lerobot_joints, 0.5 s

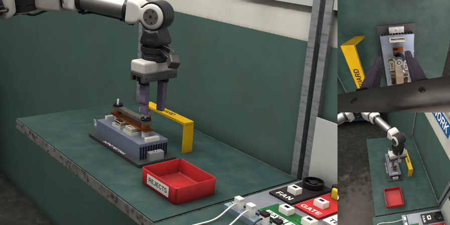R joints -33 104 95 90 76 85 21, 785 -111 910, 0 0 -100, -97 -23 0, 42. Torso joints 591. Camera 132 -1244 1310, 50 81 -30, 86 -51 5
{"j1.pos": -33.3, "j2.pos": 104.0, "j3.pos": 95.2, "j4.pos": 89.8, "j5.pos": 76.1, "j6.pos": 85.3, "j7.pos": 21.3, "grip.pos": 39, "t1.pos": 591.3}

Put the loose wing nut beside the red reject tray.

{"j1.pos": -35.7, "j2.pos": 104.6, "j3.pos": 96.4, "j4.pos": 93.2, "j5.pos": 75.9, "j6.pos": 83.3, "j7.pos": 6.4, "grip.pos": 39, "t1.pos": 591.3}
